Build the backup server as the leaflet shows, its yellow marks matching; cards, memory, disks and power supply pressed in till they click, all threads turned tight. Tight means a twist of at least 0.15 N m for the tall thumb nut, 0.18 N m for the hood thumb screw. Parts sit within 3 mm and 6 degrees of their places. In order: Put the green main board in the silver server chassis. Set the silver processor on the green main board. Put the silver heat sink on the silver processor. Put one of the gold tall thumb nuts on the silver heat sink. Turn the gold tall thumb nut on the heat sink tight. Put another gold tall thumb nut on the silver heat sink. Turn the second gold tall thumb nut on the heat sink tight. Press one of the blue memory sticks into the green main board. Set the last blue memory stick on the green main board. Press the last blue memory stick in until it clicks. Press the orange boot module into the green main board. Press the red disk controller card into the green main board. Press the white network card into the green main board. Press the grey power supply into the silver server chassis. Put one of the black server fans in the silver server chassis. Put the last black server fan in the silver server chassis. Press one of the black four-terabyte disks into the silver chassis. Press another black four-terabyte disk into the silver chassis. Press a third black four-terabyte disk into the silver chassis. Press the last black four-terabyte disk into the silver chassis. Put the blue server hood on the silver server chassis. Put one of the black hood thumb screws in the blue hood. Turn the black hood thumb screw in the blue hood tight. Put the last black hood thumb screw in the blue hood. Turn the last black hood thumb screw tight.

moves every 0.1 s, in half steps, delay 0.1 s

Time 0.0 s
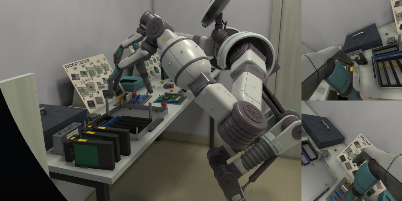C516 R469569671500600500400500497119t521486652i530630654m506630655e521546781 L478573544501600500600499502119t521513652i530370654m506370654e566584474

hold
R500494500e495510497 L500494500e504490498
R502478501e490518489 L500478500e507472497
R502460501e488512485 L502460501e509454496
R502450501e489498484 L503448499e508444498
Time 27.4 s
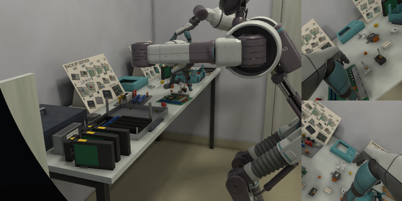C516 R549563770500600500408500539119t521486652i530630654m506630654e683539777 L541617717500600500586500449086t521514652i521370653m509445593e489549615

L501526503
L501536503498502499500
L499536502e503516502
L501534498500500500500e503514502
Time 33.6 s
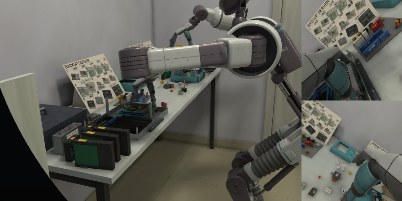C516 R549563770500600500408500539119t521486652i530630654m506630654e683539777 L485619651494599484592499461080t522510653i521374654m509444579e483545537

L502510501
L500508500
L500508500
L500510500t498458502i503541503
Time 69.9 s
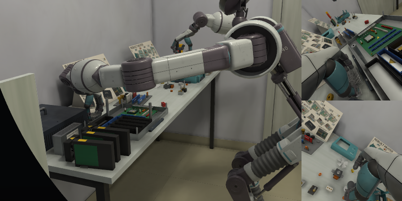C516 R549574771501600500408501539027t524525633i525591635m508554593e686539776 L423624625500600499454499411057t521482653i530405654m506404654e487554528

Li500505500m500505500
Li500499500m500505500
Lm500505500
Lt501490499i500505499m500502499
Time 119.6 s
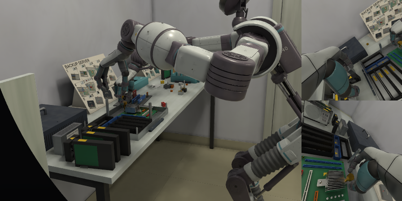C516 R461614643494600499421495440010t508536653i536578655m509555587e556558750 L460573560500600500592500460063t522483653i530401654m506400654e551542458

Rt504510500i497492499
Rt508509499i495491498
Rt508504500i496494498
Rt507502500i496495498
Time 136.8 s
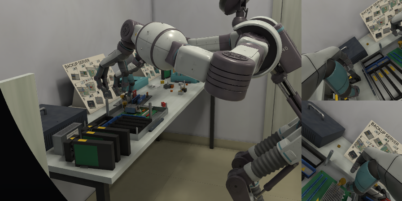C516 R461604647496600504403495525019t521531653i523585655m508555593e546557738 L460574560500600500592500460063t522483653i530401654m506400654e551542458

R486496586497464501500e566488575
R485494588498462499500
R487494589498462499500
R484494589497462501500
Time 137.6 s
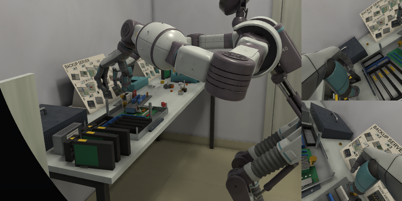C516 R455602682495600500404495472019t521531653i523585655m508555593e571554762 L460573560500600500592500460063t522483653i530401654m506400654e551542458

R488516572497468498500
R489528555498476499500
R494538529500486500500
R498536511e504512500
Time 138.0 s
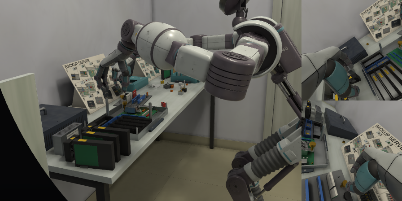C516 R453606696496600497412495453019t521531653i523585655m508555593e577556766 L460573560500600500592500460063t522483653i530401654m506400654e551542458

R500524500
hold
hold
hold
R499512502
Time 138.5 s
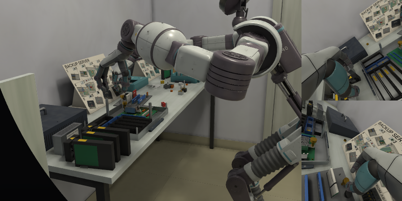C516 R453610696496600497413495452019t521531653i523585655m508555593e577558766 L460573560500600500592500460063t522483653i530401654m506400654e551542458

R501526503500502500500
R502536501
R502536501
R500534500
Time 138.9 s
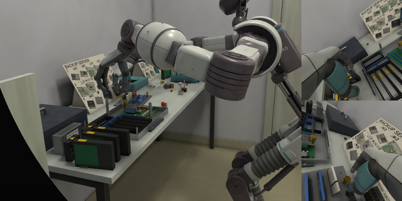C516 R453615696496600497412495452019t521531653i523585655m508555593e577560766 L460573560500600500592500460063t522483653i530401654m506400654e551542458

R500526500
R501514498
hold
hold
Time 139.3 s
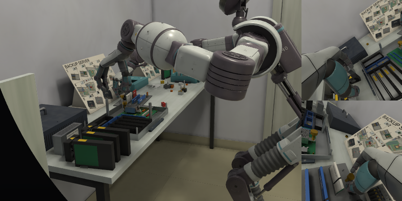C516 R453620696496600497412495452019t521531653i523585655m508555593e578563765 L460573560500600500592500460063t522483653i530401654m506400654e551542458

hold
Rt500504500i500496500
Rt500505500i500495500
Rt500505500i500494500
Rt500505500i500494500
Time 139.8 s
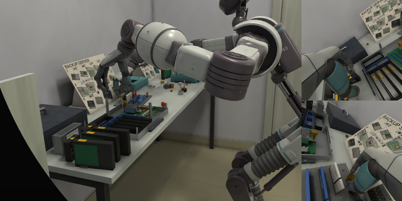C516 R453620696496600497412495452013t521535653i523582655m508555593e578563765 L460573560500600500592500460063t522483653i530401654m506400654e551542458

Rt500504500i500494500
Rt500500499i500498500
Rt501504499i501495499m500500499
Rt501508498i501492497m501499496
Rt501511497i502489496
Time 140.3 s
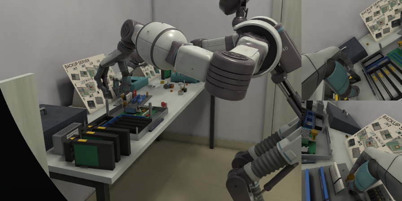C516 R453620696496600497412495452010t521536653i523578655m508555593e578563765 L460573560500600500592500460063t522483653i530401654m506400654e551542458

Rm500500496
Rt501512497m500500496
Ri501490498m500500496
Rm500500496
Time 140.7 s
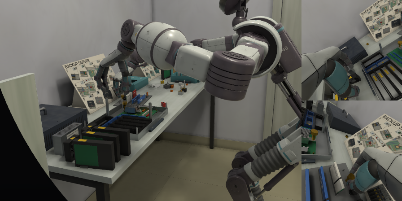C516 R453620696496600497412495452008t521537653i524577654m509554588e578563765 L460573560500600500592500460063t522483653i530401654m506400654e551542458

hold
Rt502510498i502489497m500500496
R500490500
R500474500m500500496
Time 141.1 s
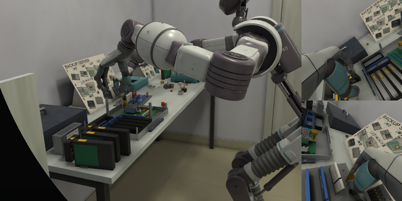C516 R453620696496600497412495452008t521538653i523578655m509555583e578563765 L460573560500600500592500460063t522483653i530401654m506400654e551542458

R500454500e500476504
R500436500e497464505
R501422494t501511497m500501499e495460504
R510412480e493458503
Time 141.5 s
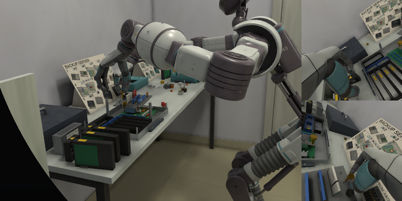C516 R453612696496600497412495453008t521538653i524577655m509555580e577559766 L460574560500600500592500460063t522483653i530401654m506400654e551542458

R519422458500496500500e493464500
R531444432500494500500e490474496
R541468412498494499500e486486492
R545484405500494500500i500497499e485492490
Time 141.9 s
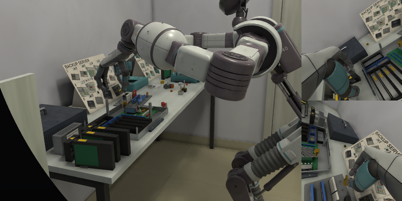C516 R457596688496600497413495451000t522546651i525569653m509555579e576552766 L460573560500600500592500460063t522483653i530401654m506400654e551542458

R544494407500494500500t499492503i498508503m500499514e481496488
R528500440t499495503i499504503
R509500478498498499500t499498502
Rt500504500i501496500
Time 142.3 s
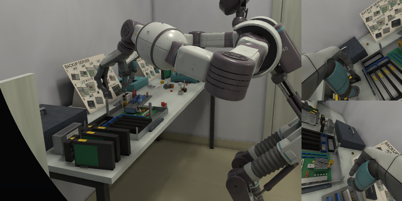C516 R465594671496600497415495448000t522543653i524573655m509554590e573550764 L460574560500600500592500460063t522483653i530401654m506400654e551542458

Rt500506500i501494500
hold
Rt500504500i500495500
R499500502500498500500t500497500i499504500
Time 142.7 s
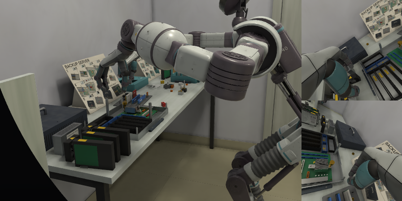C516 R465594671496600496415495447000t522548653i525568655m509554593e573551764 L460573560500600500592500460063t522483653i530401654m506400654e551542458

R495504508498494496500t500493500i499508499
R490508515495488490500t500490500i498514500
R485512524491480485500t500492500
R481512531487474483500i500505499
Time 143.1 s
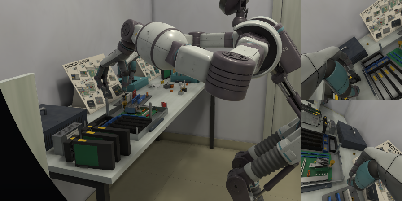C516 R464595672499600495417496444001t522542653i524573655m509554593e572551764 L460573560500600500592500460063t522483653i530401654m506400654e551542458

R479514534486470482500
R479516534487468480500
R477518533488468478500
R477518533488470478500
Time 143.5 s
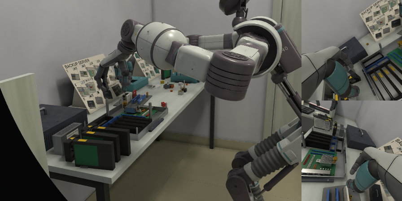C516 R461598679514598487431500428008t522538653i524578654m509554593e568557760 L460573560500600500592500460063t522483653i530401654m506400654e551542458

R477522533488470478500
R476522535488470478500
R476522535489470479500e434502433
R478526531489470479500e434498425
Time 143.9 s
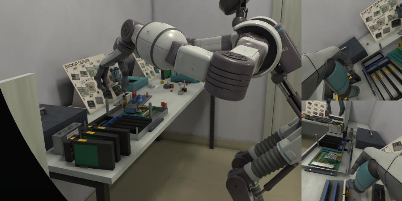C516 R457601686532593482448501414008t522538653i524578654m509554593e557561750 L460573560500600500592500460063t522483653i530401654m506400654e551542458

R482532524492474483500e438500426
R487540518494482487500
R492540509500490493500
R498536503
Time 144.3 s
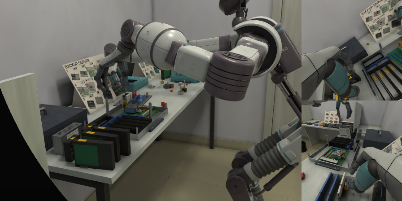C516 R454607691546587481464499407008t522538653i524578654m509554593e545562736 L460573560500600500592500460063t522483653i530401654m506400654e551542458

R500520500
hold
hold
R500500500
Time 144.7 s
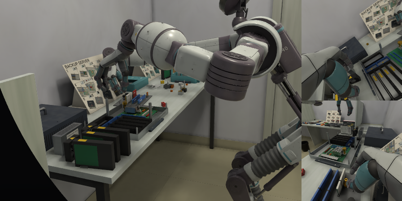C516 R453612691547587483466500406008t522538653i524578654m509554593e544564733 L460573560500600500592500460063t522483653i530401654m506400654e551542458

Re501492503
Re499480506
Re497466508
R500500500e499462506
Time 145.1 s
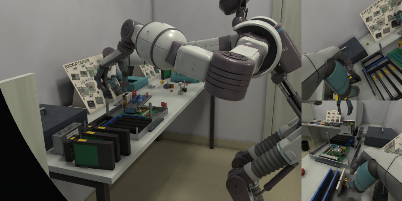C516 R453612691547587483466500406008t522538653i524578654m509554593e544562733 L460573560500600500592500460063t522483653i530401654m506400654e551542458

Re497460505
Re498462503
Re496462502
Re496460500
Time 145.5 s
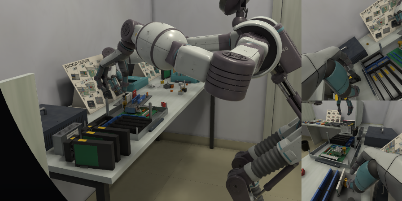C516 R453612691547587483466501406008t522538653i524578654m509554593e543554734 L460574560500600500592500460063t522483653i530401654m506400654e551542458

R500500500e495462497
Re496460495
Re493462493
Re493472493
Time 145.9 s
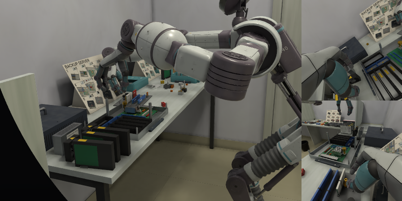C516 R453612691547587483466500406008t522538653i524578654m509554593e542546734 L460573560500600500592500460063t522483653i530401654m506400654e551542458

hold
hold
hold
R506510499
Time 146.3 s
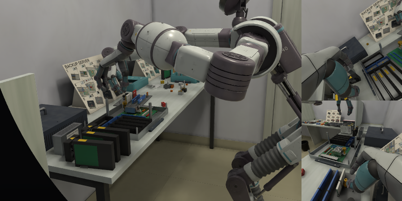C516 R453612691547587483466500406008t522538653i524578654m509554593e541542733 L460573560500600500592500460063t522483653i530401654m506400654e551542458

R511522497e514522516
R514528497e514530518
R514526497497500501500e513526517
R511522497e510522514
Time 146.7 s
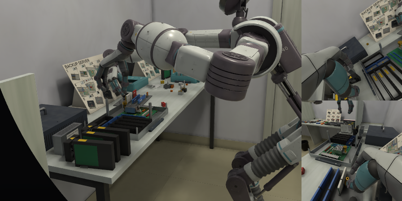C516 R455616691547587483466500406008t522538653i524578654m509554593e543546735 L460573560500600500592500460063t522483653i530401654m506400654e551542458

R511520497e511520512
R510516495e510518511
R509516496e506518509
Re504512505
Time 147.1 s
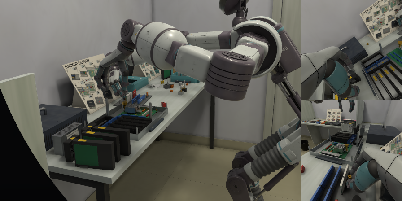C516 R457620690547587482466499406008t522538653i524578654m509554593e545550738 L460573560500600500592500460063t522483653i530401654m506400654e551542458

hold
R500500500
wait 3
Rt500503500i500499500
Rt500505500i500497500
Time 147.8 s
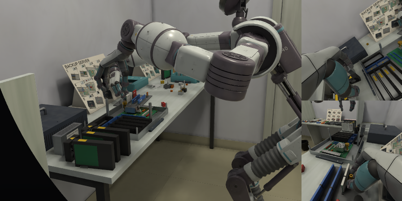C516 R458621690547587482466499406008t522538653i524578654m509554593e546551738 L460573560500600500592500460063t522483653i530401654m506400654e551542458

hold
Rt500504500i500497500
Rt500504500i500497500
Rt499504500i500497500
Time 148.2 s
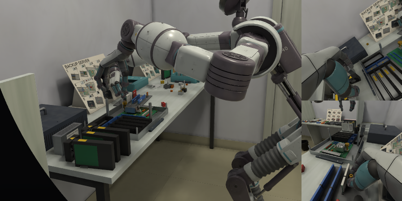C516 R458621690547587482466499406001t522543653i524575654m509554593e546551738 L460573560500600500592500460063t522483653i530401654m506400654e551542458

Rt499504500i500497501
Rt500502499i500499500
Rt501507498i501494498m500500497
Rt502512496i502489496m500499496
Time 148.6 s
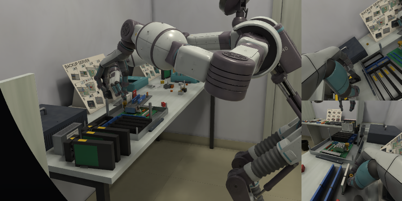C516 R458621690547587482466499406000t521545653i524573655m509554593e546551738 L460573560500600500592500460063t522483653i530401654m506400654e551542458

Rt502513495i502487495
Rt502514496i502487496m500500496
Rt502512496m500500496
Rm500500496
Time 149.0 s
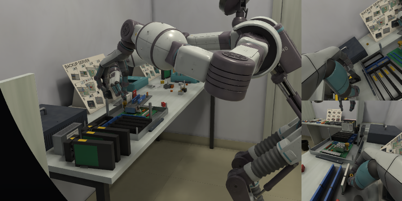C516 R458621690547587482466499406000t521547653i524572655m509554588e546551738 L460573560500600500592500460063t522483653i530401654m506400654e551542458

Rt503512496m500500496
R497494501
R493484503m500500496e499502497
R493474503e498504499
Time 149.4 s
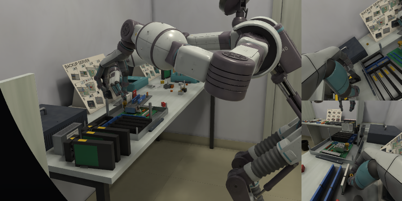C516 R458621690547587482466499406000t521547652i524572655m509554583e546551738 L460573560500600500592500460063t522483653i530401654m506400654e551542458

R496468502i502487495m500501497e502500501
R499462502
R502458501
R509456501t504512496m500501499
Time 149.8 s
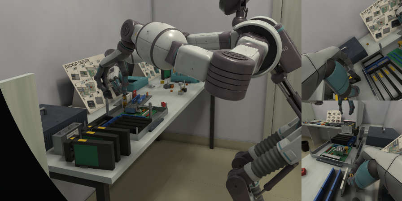C516 R457613691547587482466499406000t520547653i524572654m509555580e546551739 L460573560500600500592500460063t522483653i530401654m506400654e551541458

R517456503
R520458503
R518464504e517476522
R512476503
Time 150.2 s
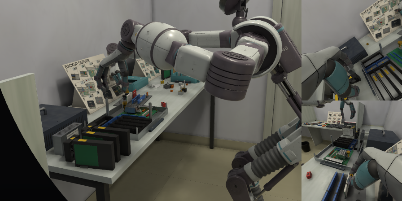C516 R460605691547587483466499406000t521547653i524572654m509556579e549547743 L460573560500600500592500460063t522483653i530401654m506400654e551542458

R506488501
hold
hold
hold
